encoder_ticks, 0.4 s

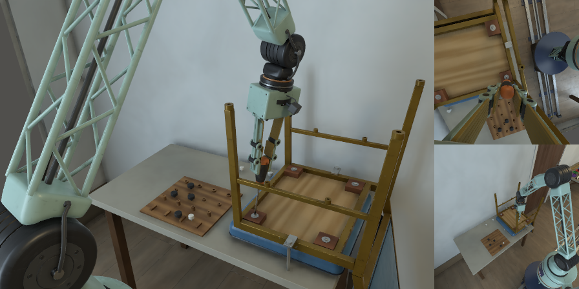R joints 57 30 114 10 43 96, 411 -513 282, 3 16 -99, -34 93 14, 31. Torso joints 46. Base. Camera -447 -189 803, 87 -20 -44, -25 -97 -6
2695,2392,3348,2159,2532,3139,31,46,0,0,2048

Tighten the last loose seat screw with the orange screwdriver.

2699,2393,3353,2165,2515,3563,0,45,0,0,2048
